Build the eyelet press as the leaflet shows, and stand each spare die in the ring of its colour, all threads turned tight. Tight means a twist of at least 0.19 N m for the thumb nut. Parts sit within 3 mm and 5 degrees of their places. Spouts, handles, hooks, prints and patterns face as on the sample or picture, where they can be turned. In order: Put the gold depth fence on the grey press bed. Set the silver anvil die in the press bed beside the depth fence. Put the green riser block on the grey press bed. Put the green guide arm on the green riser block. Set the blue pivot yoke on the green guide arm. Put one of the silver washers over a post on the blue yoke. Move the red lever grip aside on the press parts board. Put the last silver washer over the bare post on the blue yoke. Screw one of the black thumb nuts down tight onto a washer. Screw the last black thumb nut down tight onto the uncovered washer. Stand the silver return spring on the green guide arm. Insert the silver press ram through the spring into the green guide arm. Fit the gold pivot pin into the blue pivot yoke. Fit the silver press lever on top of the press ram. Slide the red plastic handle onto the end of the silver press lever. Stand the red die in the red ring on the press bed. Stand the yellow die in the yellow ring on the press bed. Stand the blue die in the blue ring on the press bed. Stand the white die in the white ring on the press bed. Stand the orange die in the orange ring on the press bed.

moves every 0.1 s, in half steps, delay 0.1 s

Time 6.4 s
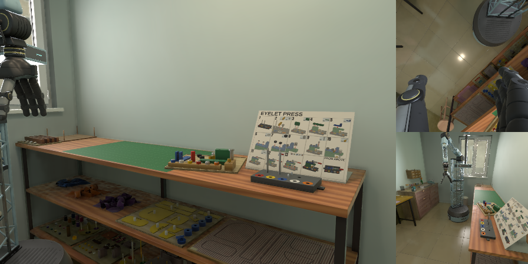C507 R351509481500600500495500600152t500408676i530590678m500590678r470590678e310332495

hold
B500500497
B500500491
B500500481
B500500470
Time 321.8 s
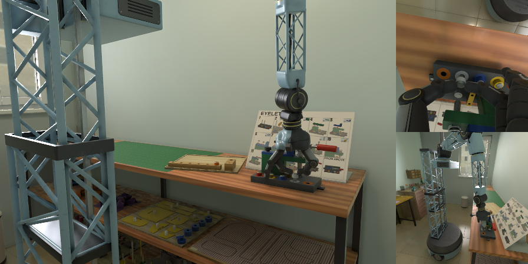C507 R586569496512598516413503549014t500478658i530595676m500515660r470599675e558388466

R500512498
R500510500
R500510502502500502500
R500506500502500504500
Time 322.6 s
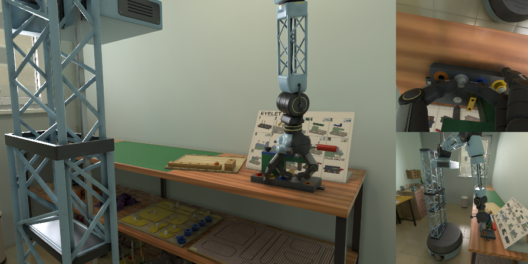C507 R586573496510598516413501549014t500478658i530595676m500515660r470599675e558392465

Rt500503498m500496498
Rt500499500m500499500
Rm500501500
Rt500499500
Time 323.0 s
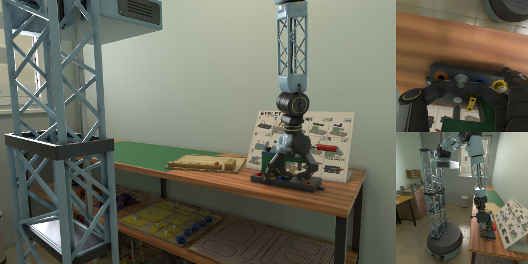C507 R586573496510598516413501549014t500478658i530595676m500515661r470599675e558392465

Rt500498500m500502500
Rm500502500
Rt500495500i500502499m500505500r500501499
Rt500497500i500515492m500506500r500513492
Rt500499500i500520489r500515490
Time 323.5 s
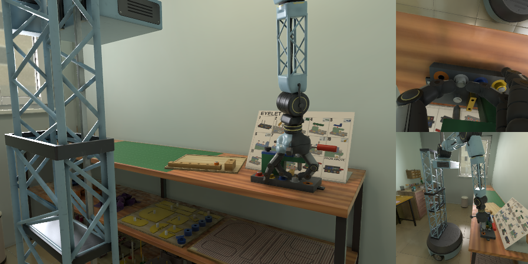C507 R586573496510598516413501549021t500475658i530596676m500519661r470599675e558392465

Rt500501500i500520488r500516489
R500494500i500515489r500515489
R500486500i500510492
R500470500i500506494r500507494
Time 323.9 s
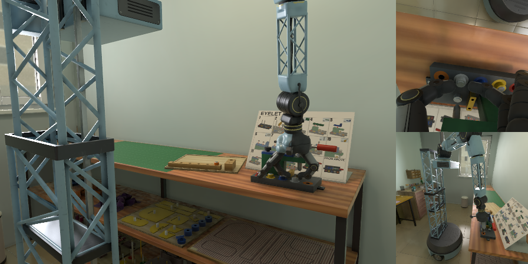C507 R586571496510598516413501549024t500475658i530621661m500523661r470622660e558391465

R500448500i500504497
R502426500r500502498
R500408500i500505496
R496402504500502500500i500504496
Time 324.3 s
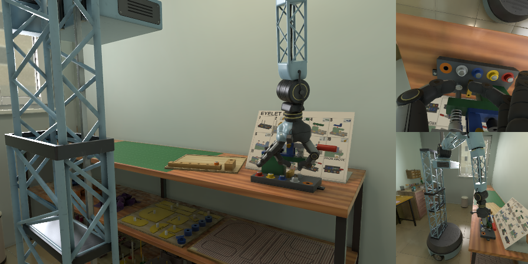C507 R586557496511598516413501549024t500475658i530623659m500523661r470625657e556377464

R489408511500508500500i500502498
R473434527500518500500t500497500m500503500
R454464545502530500500
R436492561502540500500e481482574
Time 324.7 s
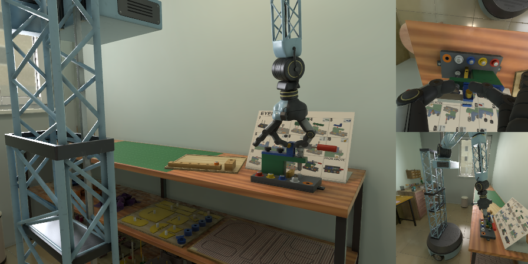C507 R581543501513598516420501560028t500473658i530625657m500525661r470625657e551362471

R423512573502550498500e481498592
R410524582502558496500e479514608
R405528585502558496500e476522614
R412526582502556496500e473528608
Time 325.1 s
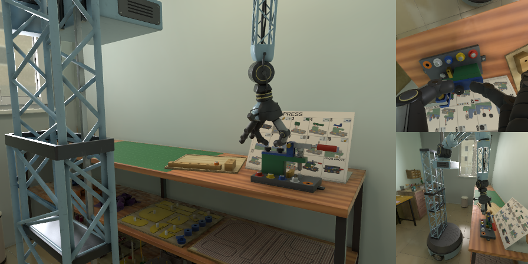C507 R564546517520597511449501586030t500472658i530625657m500526661r470625657e547364491

R414526580502556496500
R414526580502556496500
R412526582500556496500e455534607
R412526582500556496500e452536603
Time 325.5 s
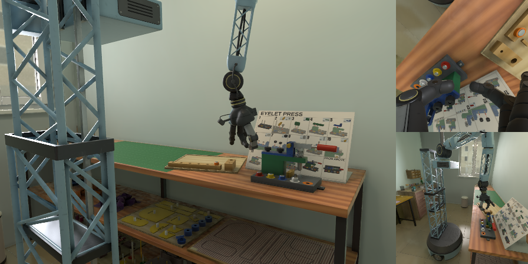C507 R546552533526597503488500599030t500472658i530625657m500526661r470625657e539371513

R414526580500556496500e448536599
R416526581500554496500e445538594
R416528579498554496500e443542588
R425530570498548496500e454546569
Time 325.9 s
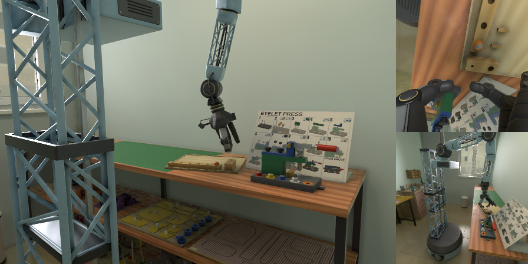C507 R528557550528596491529500596030t500472658i530625657m500526661r470625657e528379533

R439534555498538498500
R460532534500526498500
R480526520500512500500
R493518507500504500500
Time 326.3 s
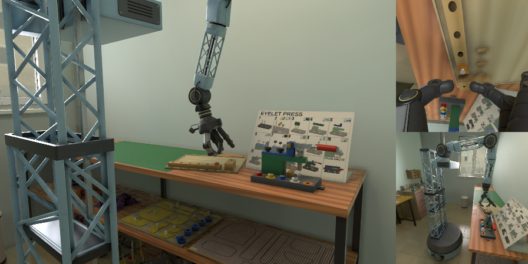C507 R519563558527595485548500588030t500472658i530625657m500526661r470625657e523386541

hold
hold
hold
hold
hold
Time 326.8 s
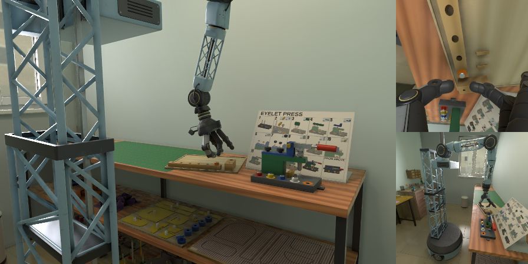C507 R519565558527595485548500588030t500472658i530625657m500526661r470625657e523388542

hold
R502500500
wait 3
R500504498
R498510498
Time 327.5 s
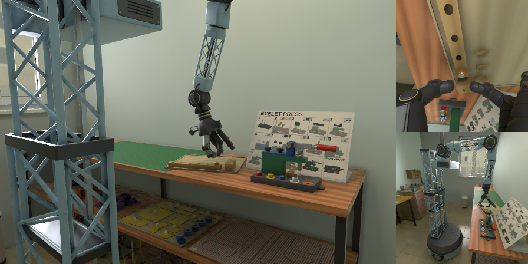C507 R519565558527595485548500588030t500472658i530625657m500526661r470625657e523388541

R498518498
R498524500
R500526500
R500524500
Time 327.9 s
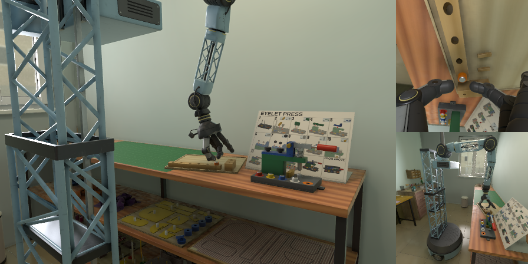C507 R518570558527595485548501588030t500472658i530625657m500526661r470625657e523393542

R500516500
R500510500
hold
hold
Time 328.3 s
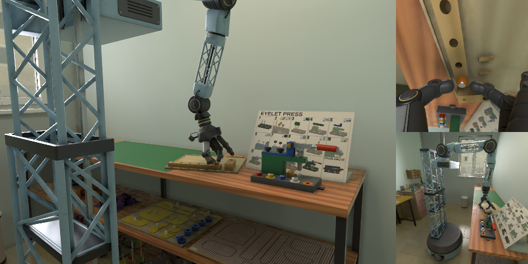C507 R519573558527595485548501588030t500472658i530625657m500526661r470625657e523396543

Rt500503500m500498500
Rt500507500m500494500
Rt500506500
Rm500494500
Rt500503500m500494500
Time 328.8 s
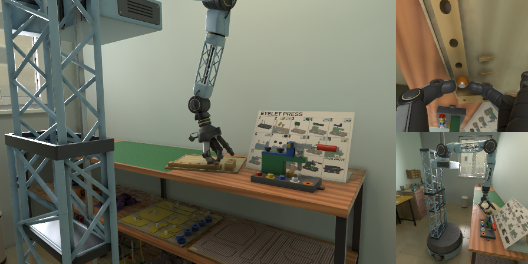C507 R519572558527595485548500588020t500477658i530625657m500521661r470625657e523396543

Rm500494500
Rt500503499m500499499
Rt500499499m500498498
Rt500501499i500497502m500494497r500497502
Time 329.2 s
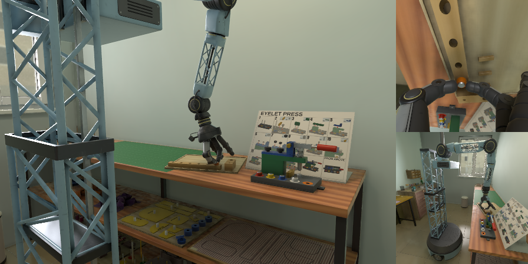C507 R519572558527595485548500588015t500479658i530625657m500518661r470625657e523396543

Rt500501498i500494505r500493506
Rt500502499i500493506m500494498r500493506
Ri500494505r500494505
Ri500492506r500492506
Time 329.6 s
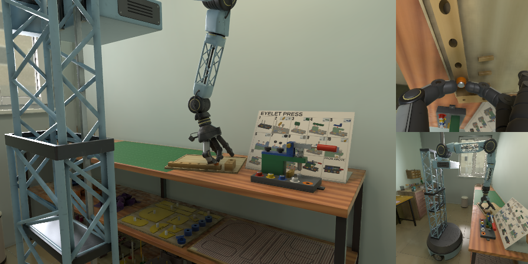C507 R519572558527595485548500588014t500478658i530620661m500516660r470619661e523396543

hold
Rt500503498i500493504m500494497r500493504
R500498498t500504498i500493504m500493497r500494504
R500490498t500505498i500493504m500492497r500493504
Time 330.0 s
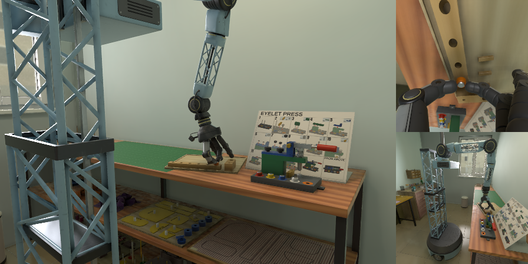C507 R519572558527595485548500588014t500478658i530610668m500516660r470610668e523395543

R500478500i500494504m500491496r500493504
R500458500t500506497i500494504m500490496r500493504e505464491
R502442498t500507497i500493504m500489495r500493504
R514434488500494500500i500493504r500493504
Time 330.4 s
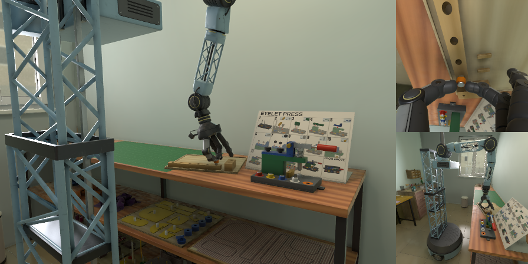C507 R518568558527595485548500588014t500478658i530604672m500516660r470603672e523391542

R527434475500484500500
R548446455500472500500t500507496i500496502r500496502
R566460435500462500500e533450445
R580472421500454500500e547462429
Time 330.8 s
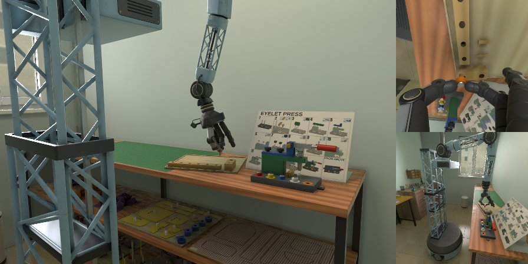C507 R526554551529595490535500594013t500478659i530597676m500516661r470596676e527375533

R589478414500448500500e554468416
R591480410500446500500e558472404
R591482410498446500500e562476388
R593480410500446500500
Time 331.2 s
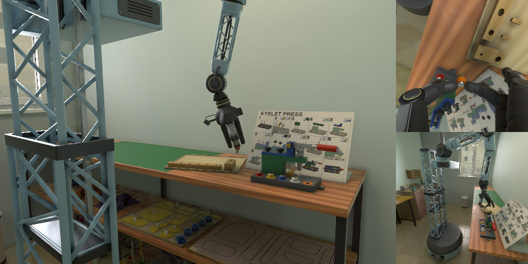C507 R542550536531595500502500600013t500478659i530596676m500516661r470596676e536370519

R591480410500446500500i500498500r500499500
R591480410500446500500e546478368
R591480414500448500500e541482360
R589482414500450500500
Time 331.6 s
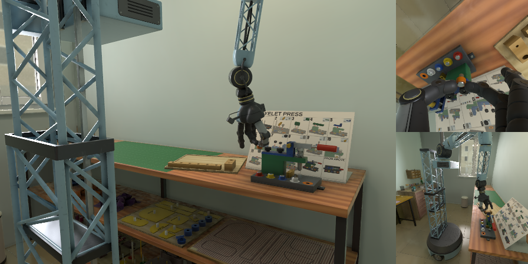C507 R561546518528595511463500593013t500478659i530594676m500516661r470595676e546365494

R587482416502450498500
R580482423502452498500
R577484427500456500500
R572494434500458500500
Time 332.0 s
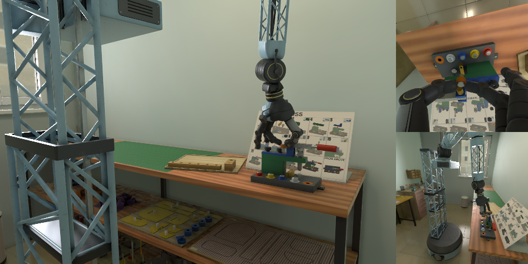C507 R581542499522595522429500570013t500478659i530594676m500516661r470595676e552363459

R563510443502464500500
R548530453502472500500
R528552471500484500500
R513570489500492498500
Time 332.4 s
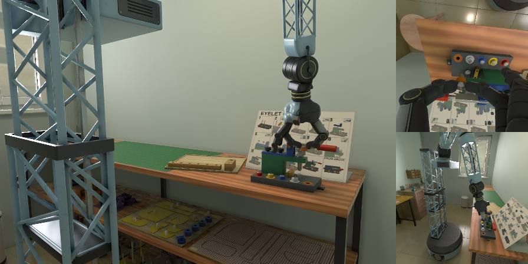C507 R593545487515595527414500551013t500478659i530594676m500516661r470595676e554373439

R504580502
R502576502
R504564504
R505546509
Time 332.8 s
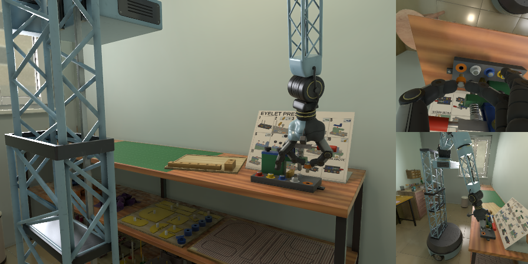C507 R594560487515595527413500549013t500478659i530594676m500516661r470595676e557385438

R505526511
R505512507500500500500
hold
hold
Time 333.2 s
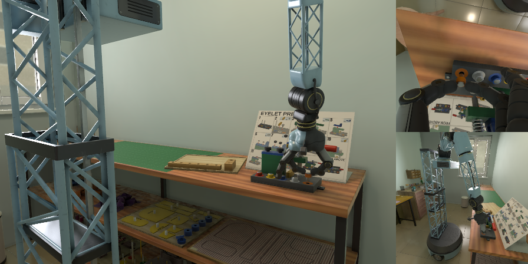C507 R595567489515595527413500549013t500478659i530594676m500516661r470595676e558392440

hold
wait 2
R498498502
hold
hold
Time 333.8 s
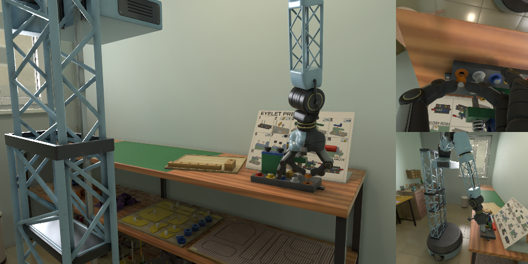C507 R595567489515595527413500549013t500478659i530594676m500516661r470595676e558392440

hold
R500502500500500498500
R498504500503500492500
R498506500503500490500
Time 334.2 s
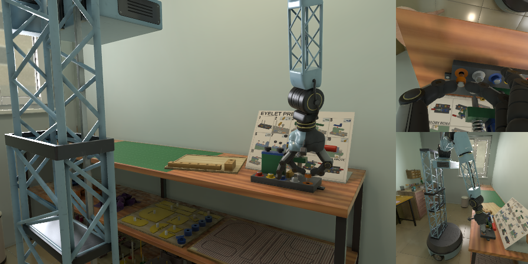C507 R595567489516595527413501549013t500478659i530594676m500516661r470595676e558392440

R498506498503500494500
R500506500
R500506500
R500508500
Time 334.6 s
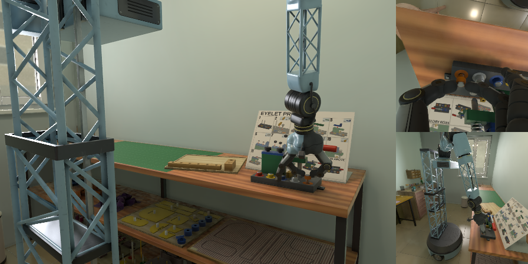C507 R595569489519594529413503549013t500478659i530594676m500516661r470595676e558394439

R500508500
R500510500
R500510500
R500510500
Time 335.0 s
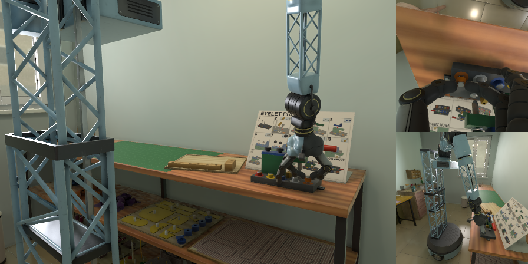C507 R595571489520594529413503549013t500478659i530594676m500516661r470595676e558395439

R500510500
R500508500
hold
hold
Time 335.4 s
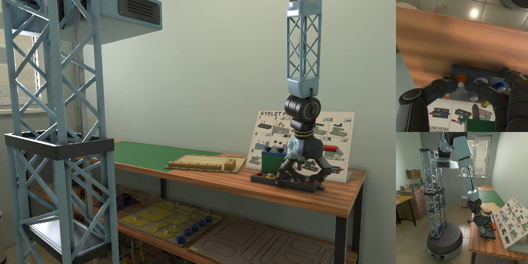C507 R595572489519594529413503549013t500478659i530594676m500516661r470595676e558398439

R500500500
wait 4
Rm500491496
Rt500503498m500495498
R500498500t500499500m500499500
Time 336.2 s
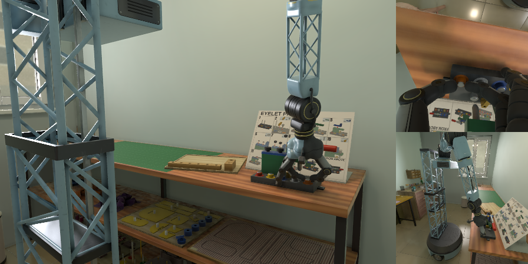C507 R595572489519594529413503549013t500478659i530594676m500516661r470595676e558398439

Rm500501500
hold
Rt500498500m500502500
Rt500496500i500513494m500506500r500513493
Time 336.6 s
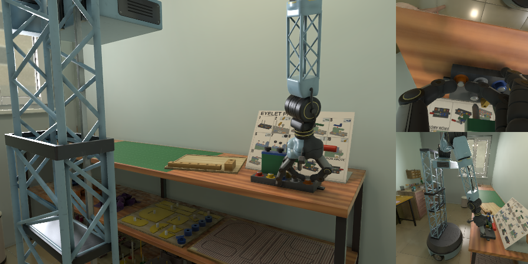C507 R595572489520594529413503549015t500478658i530594676m500516661r470595676e558397439

Ri500520489m500506500r500520489
Rt500498499i500522487m500505499r500520488
R500498500i500518488r500515490
R500490500t500501500r500512491
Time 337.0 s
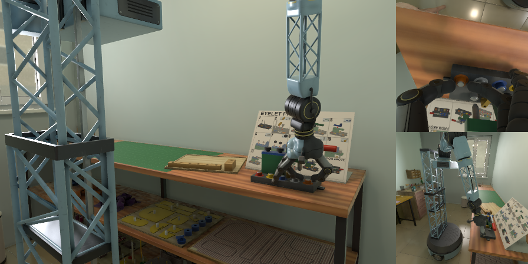C507 R595572489520594529413503549023t500475658i530612667m500522661r470612667e558397439

R498482500i500507495
R492472499r500505496
R482464500t500498500i500502498m500502500
R472458499t500494500m500506500
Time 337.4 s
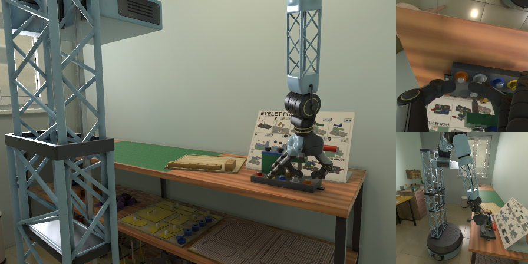C507 R594569489520594529413503549024t500475658i530623659m500523660r470624658e558394440

R464460498t500491500m500509500
R458462499t500489501i500503497m500511501
R456466499t500488507i500503497m500511507
R454466499t500487512m500512512
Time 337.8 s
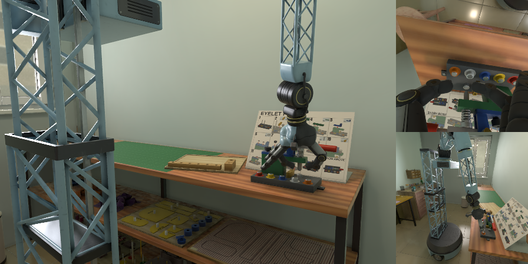C507 R586559489520594529413503550043t500466659i530623659m500533661r470625657e556382442

R454466499t500488515m500510514
R454466499m500507510
R456466499
R460470499t500498502
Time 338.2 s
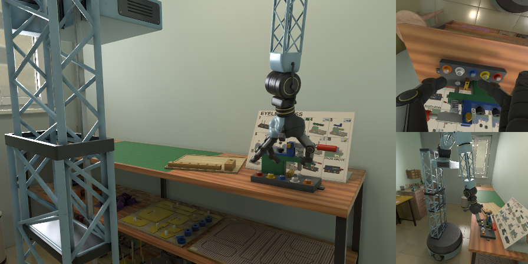C507 R577552488520594529413503549070t500452674i530622659m500546676r470625657e555373444

R466476498t500500499
R478484499t500501499e495482493
R486490498e497490494
R494496499e498496496
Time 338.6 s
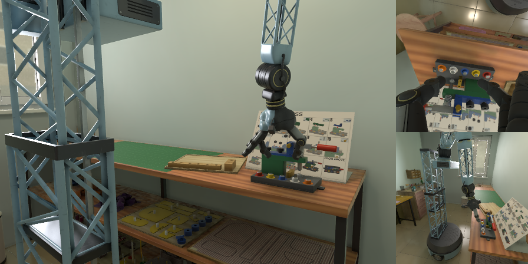C507 R571548488520594529413503549071t500451675i530622659m500546677r470625657e554369445

hold
hold
hold
hold
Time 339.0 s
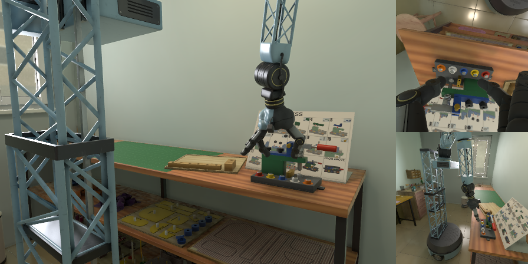C507 R570547488520594529413503549070t500452675i530622659m500546677r470625657e554369444

hold
hold
hold
hold
